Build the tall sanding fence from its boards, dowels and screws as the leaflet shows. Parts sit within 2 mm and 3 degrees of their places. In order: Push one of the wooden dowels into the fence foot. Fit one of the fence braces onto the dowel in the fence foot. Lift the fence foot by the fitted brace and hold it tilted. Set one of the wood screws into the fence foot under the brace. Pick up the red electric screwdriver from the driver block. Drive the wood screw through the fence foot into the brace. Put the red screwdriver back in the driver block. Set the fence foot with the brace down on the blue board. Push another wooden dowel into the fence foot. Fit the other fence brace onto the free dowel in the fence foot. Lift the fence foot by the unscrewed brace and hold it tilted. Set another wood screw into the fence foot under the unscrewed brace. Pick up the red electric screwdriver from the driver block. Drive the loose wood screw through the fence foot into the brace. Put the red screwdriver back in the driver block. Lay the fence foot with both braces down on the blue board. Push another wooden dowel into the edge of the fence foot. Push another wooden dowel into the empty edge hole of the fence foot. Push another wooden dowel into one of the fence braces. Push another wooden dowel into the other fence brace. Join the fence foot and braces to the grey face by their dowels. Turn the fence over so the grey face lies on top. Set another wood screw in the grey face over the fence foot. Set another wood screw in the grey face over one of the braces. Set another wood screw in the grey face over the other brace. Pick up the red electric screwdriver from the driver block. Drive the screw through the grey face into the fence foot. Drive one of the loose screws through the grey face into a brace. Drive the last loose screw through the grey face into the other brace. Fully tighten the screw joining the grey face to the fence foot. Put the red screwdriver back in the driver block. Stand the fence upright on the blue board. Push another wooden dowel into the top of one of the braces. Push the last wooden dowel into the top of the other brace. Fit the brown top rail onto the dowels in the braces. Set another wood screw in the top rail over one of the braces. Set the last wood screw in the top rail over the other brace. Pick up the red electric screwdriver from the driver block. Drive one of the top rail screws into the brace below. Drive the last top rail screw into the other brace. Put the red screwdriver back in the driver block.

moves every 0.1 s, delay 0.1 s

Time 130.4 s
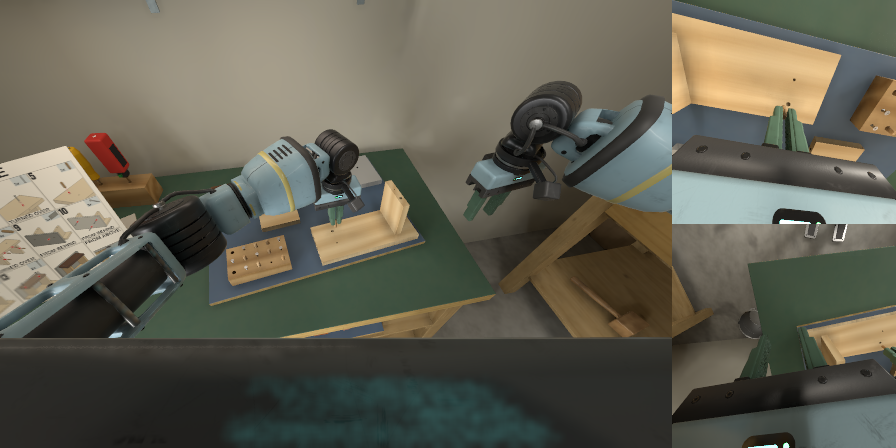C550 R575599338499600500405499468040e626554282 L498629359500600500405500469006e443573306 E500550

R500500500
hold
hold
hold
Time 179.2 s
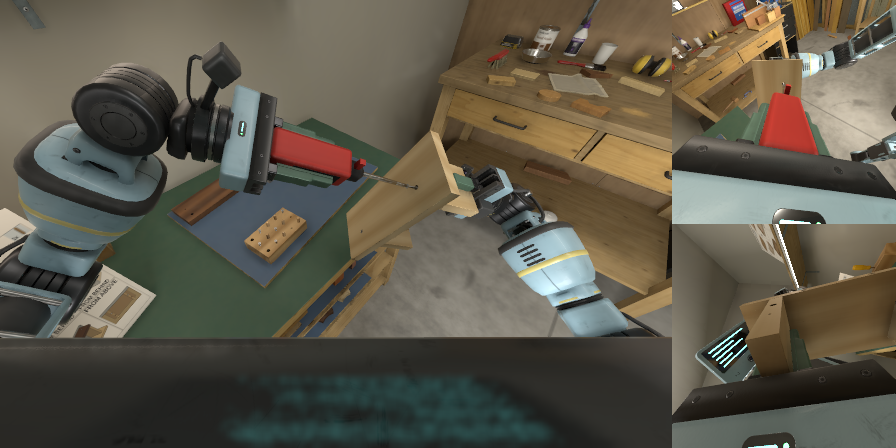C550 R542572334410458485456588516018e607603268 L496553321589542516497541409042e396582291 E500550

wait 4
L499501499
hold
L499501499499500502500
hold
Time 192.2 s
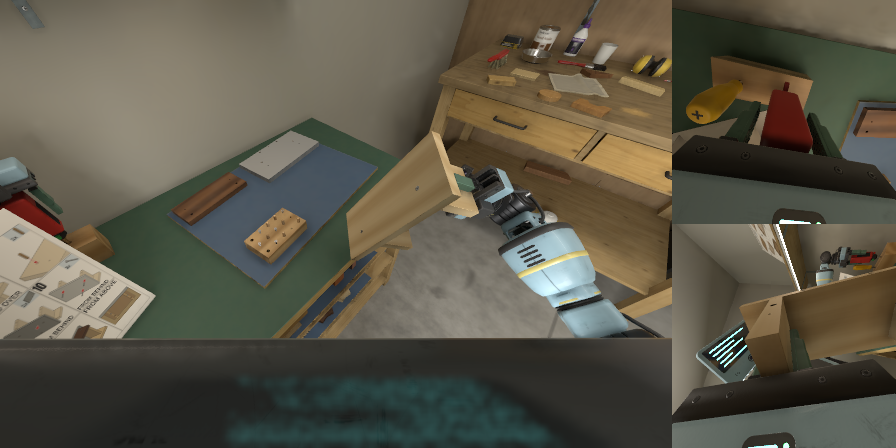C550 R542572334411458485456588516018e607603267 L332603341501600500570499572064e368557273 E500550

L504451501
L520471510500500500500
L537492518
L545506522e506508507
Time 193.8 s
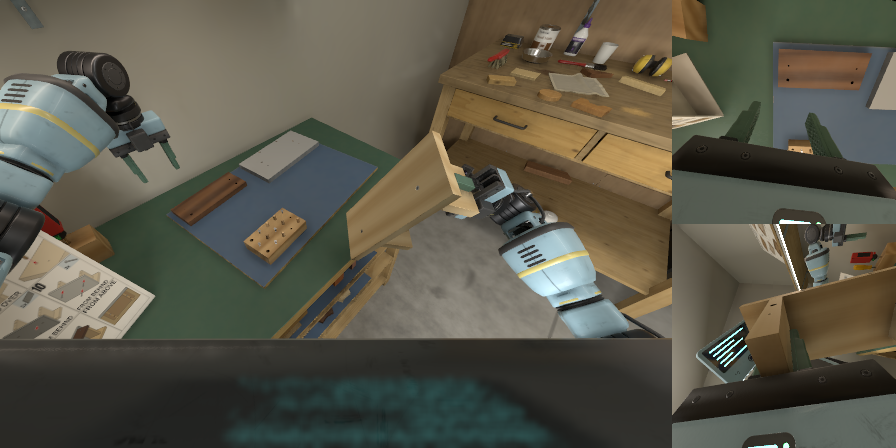C550 R542572334411458485456588516018e606603267 L392598370500600500570500572064e390559295 E500550

hold
hold
hold
hold
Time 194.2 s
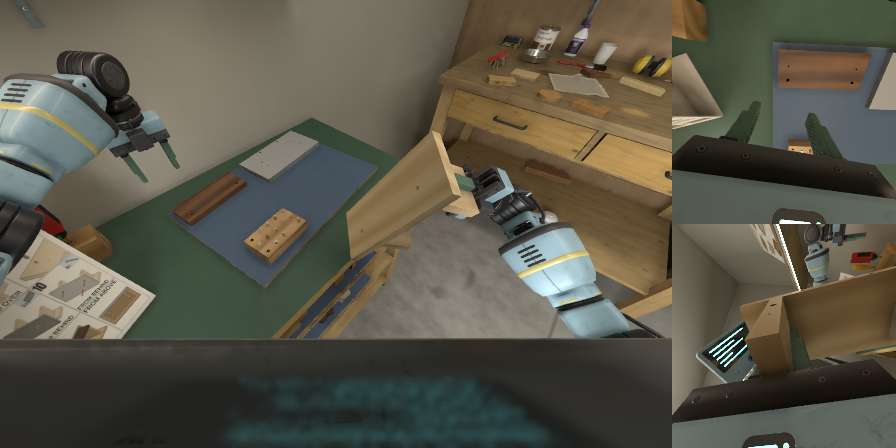C550 R542572334411458485456588516018e607603267 L392598370500600500570500572064e390559296 E500550

B502497502
B504494506
B506490509
B508487512
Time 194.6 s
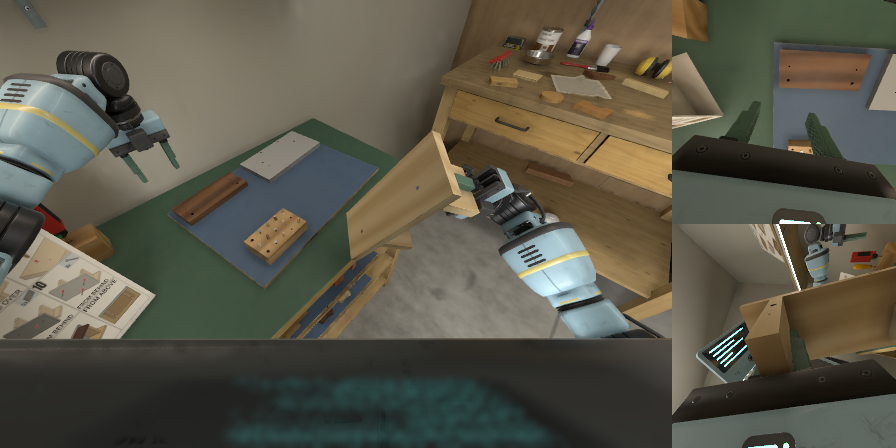C550 R542572334410458485456588516018e607603267 L392598370501600500570499572064e390559296 E500550

L501500500 B510483515
B511480518
B513478520
B515475522
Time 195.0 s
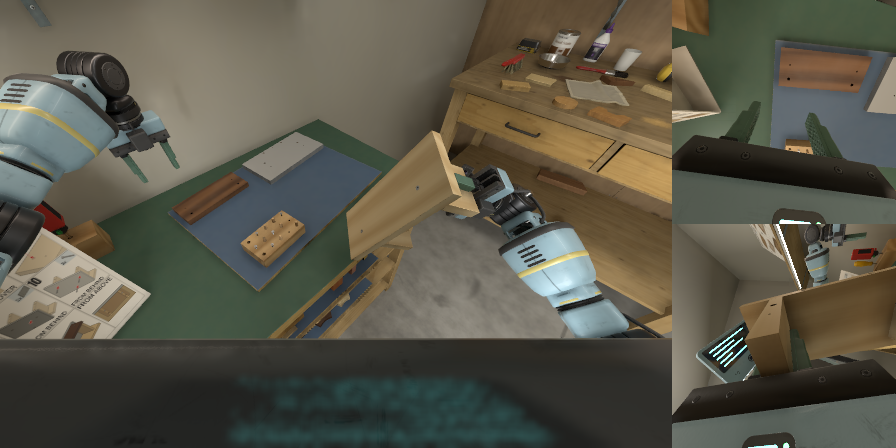C550 R542572334411458485456588516018e606603266 L392598370501600500570499572064e390559296 E500550

B517473524
B518471527
B519468529
B520466530
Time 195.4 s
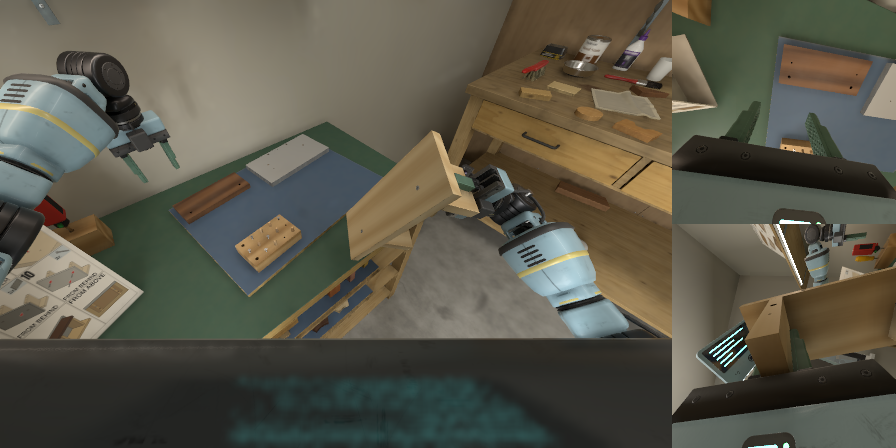C550 R542572334411458485456588516018e605603265 L392598370501600500570499572064e389559296 E500550

B522465531
B523464533
B523463534
B523462535
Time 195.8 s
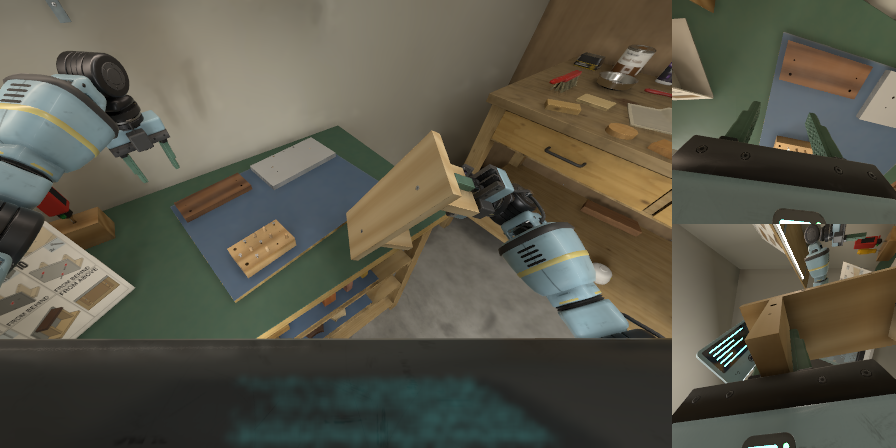C550 R542572334411458485456588516018e605603265 L392598370501600500570499572064e389559296 E500550

B524462535
B524462535
B524462534
B524462534
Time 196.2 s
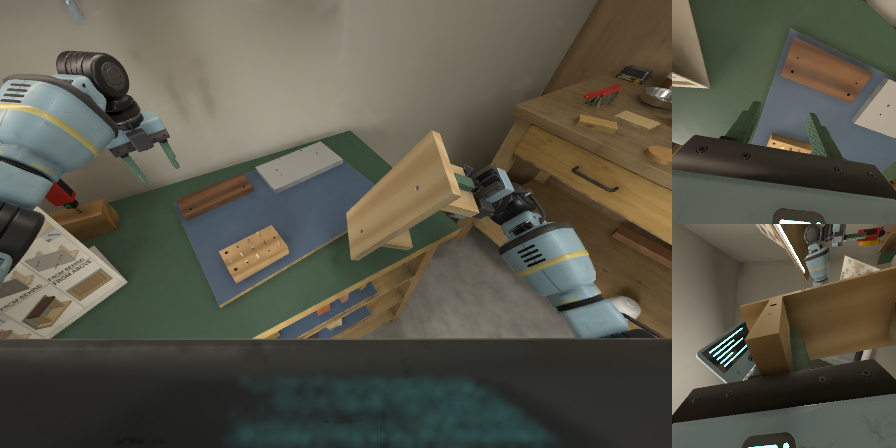C550 R542572334411458485456588516018e605603265 L392598370501600500570499572064e389559296 E500550

B523462534
B522463533
B521465532
B521467530
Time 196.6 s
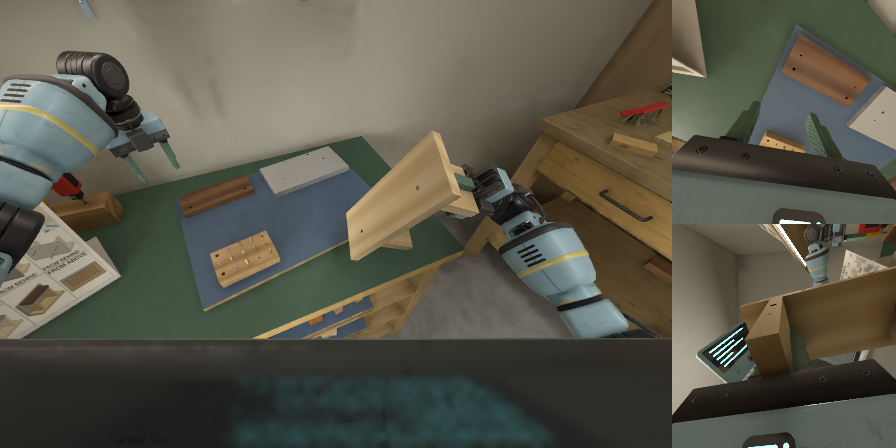C550 R542572334411458485456588516018e605603265 L392598370500600500570499572064e389559296 E500550

B520469529
B518471527
B516473525
B515475522
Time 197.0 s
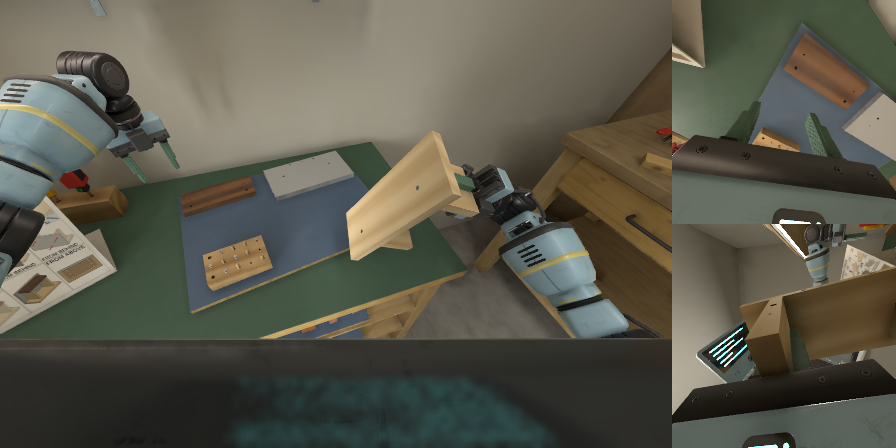C550 R542572334411458485456588516018e605603265 L392598370500600500570500572064e389559295 E500550

B513478519
B511481517
B510484515
B508487512
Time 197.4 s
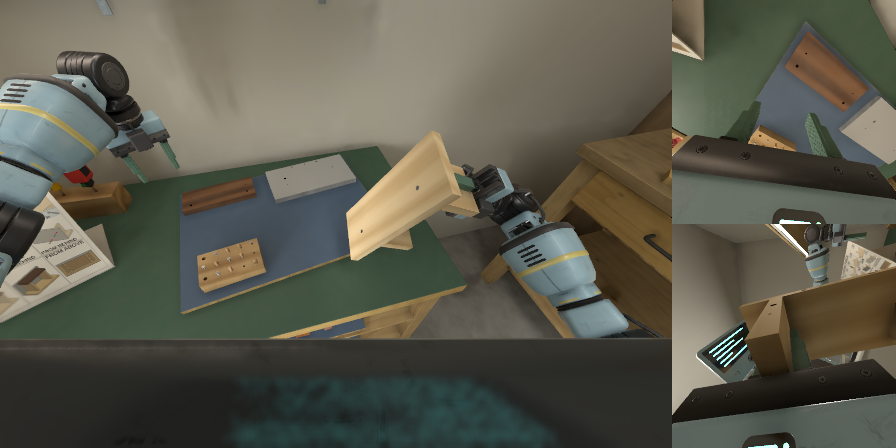C550 R542572334411458485456588516018e606603266 L392598370500600500570500572064e389559295 E500550

B506490509
B504493506
hold
hold
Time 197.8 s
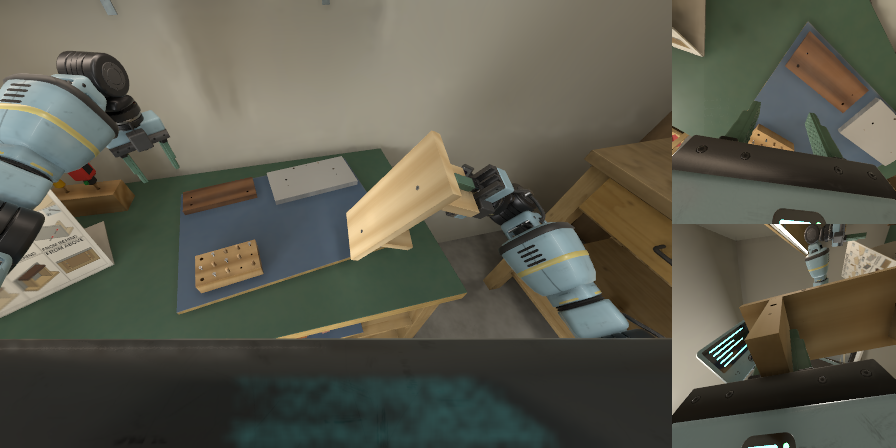C550 R542572334411458485456588516018e606603267 L392598370500600500570500572064e390559295 E500550

hold
hold
hold
R485502504508501495500 L523500501500505492500
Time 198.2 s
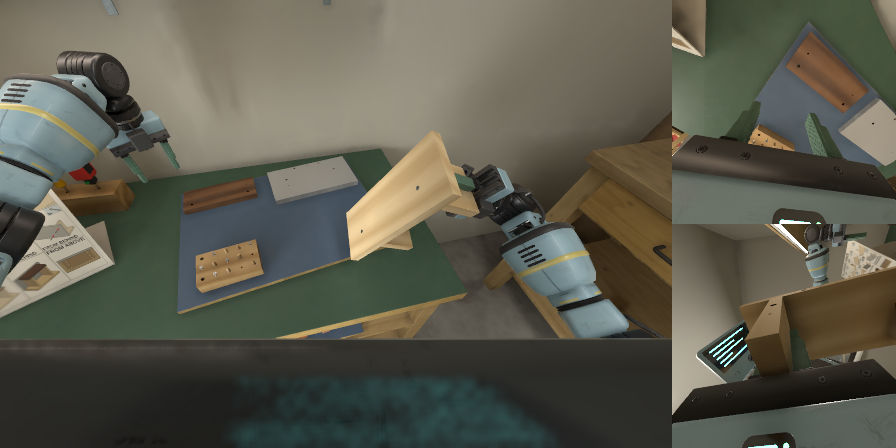C550 R542572334411458485456588516018e607603267 L392598370501600500570499572064e390559296 E500550

R470505507516502488500 L545500501500509485497
R465506509519502485500 L554501501500511482500
R467507509519501485500 L553501501501511481500
R471508507519500486500 L554499501502510481500
